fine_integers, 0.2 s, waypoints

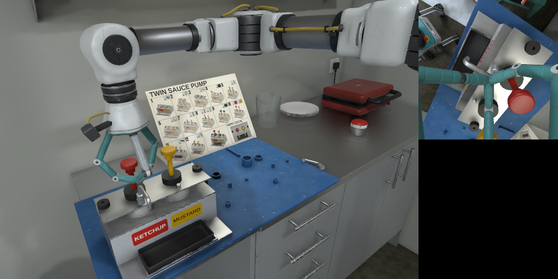R 541 -275 186, 0 0 -100, 53 -85 0, 0, tips 0 -5 167, 5 3 167, -5 4 168. Base. Camera 381 203 525, 1 -90 -43, -100 2 -6
54058,-27493,18585,-30188,-8648,51,0,0,-477,16685,534,341,16725,-477,385,16777,0,0,0

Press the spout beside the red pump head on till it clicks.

54054,-27562,18303,-30173,-8711,49,0,0,-166,16565,253,140,16583,-182,277,16614,16,31,10
